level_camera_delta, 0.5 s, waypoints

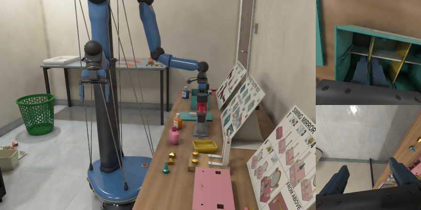R -270 325 1065, 5 90 -43, 99 2 15, 94. L 283 525 1674, 0 100 0, 12 0 99, 14. Base. Camera 1336, 0 31 95, 100 1 0

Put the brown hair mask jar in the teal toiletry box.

R500500500 L501417506500501500540 B500500500
